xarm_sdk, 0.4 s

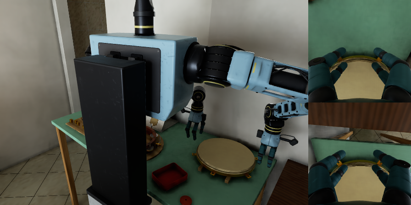R 402 -384 88, 0 -1 -100, -100 3 0, 56, tips 19 -36 131, 19 36 131, -19 36 131, -19 -36 131. L 410 -45 90, 0 1 -100, 100 -2 0, 56, tips 19 36 131, 19 -36 131, -19 -36 131, -19 36 131. Base. Camera -471 -414 651, 75 54 -38, 58 -81 0
right.set_servo_cartesian([401.8, -383.8, 88.1, 179.8, -0.9, -91.5])
right.set_gripper_position(423)
right.move_thumb(18.6, -36.1, 130.7)
right.move_index(18.6, 35.6, 131.0)
right.move_middle(-18.6, 36.0, 131.2)
right.move_ring(-18.6, -35.6, 131.3)
left.set_servo_cartesian([409.5, -44.7, 90.5, -180.0, -0.4, 88.8])
left.set_gripper_position(423)
left.move_thumb(18.8, 36.1, 130.6)
left.move_index(18.6, -35.7, 130.7)
left.move_middle(-18.6, -35.8, 131.1)
left.move_ring(-18.6, 35.8, 131.1)
base.move(0.0, 0.0, 0.0)

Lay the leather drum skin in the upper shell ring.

right.set_servo_cartesian([409.5, -381.4, 42.6, 179.7, -0.3, -88.4])
right.set_gripper_position(422)
right.move_thumb(18.6, -36.3, 130.7)
right.move_middle(-18.6, 35.6, 131.0)
right.move_ring(-18.6, -35.3, 131.3)
left.set_servo_cartesian([398.7, -44.5, 44.3, -180.0, 0.0, 91.8])
left.set_gripper_position(424)
left.move_thumb(18.4, 36.7, 130.6)
left.move_index(18.6, -35.6, 130.7)
left.move_middle(-18.6, -35.5, 131.1)
left.move_ring(-18.6, 35.6, 131.2)
